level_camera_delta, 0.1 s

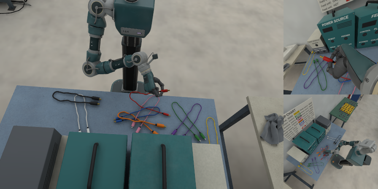R 185 861 498, 79 58 -20, -25 1 -97, 2, tips 18 34 106, 18 58 108, 6 46 62, -10 44 55, -22 42 50. Base. Camera 1108, 7 87 49, 100 -8 0

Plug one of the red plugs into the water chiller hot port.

R481453482497503488498t501509495i502491495m500500500r500500500l500500500
